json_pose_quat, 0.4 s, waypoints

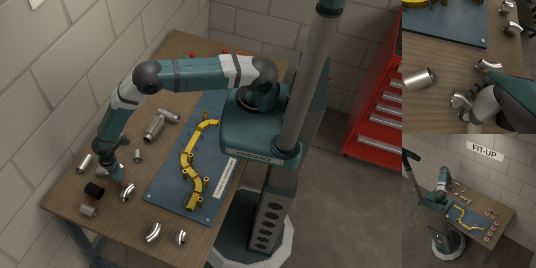R 561 192 875, 43 -42 -80, -56 57 -60, 18, tips 15 22 124, 15 67 125, 6 44 71. Base. Camera 14 849 2162, 16 -58 -80, -96 -27 0
{"arm": {"position": [0.561, 0.192, 0.875], "rotation": [0.123, -0.363, 0.876, -0.293], "gripper": 0.018, "thumb": [0.015, 0.022, 0.124], "index": [0.015, 0.067, 0.125], "middle": [0.006, 0.044, 0.071]}, "base": [0.000, 0.000, 0.000]}

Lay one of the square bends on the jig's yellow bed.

{"arm": {"position": [0.560, 0.192, 0.897], "rotation": [0.122, -0.363, 0.876, -0.293], "gripper": 0.003, "thumb": [0.017, 0.048, 0.117], "index": [0.018, 0.045, 0.117], "middle": [0.007, 0.044, 0.066]}}
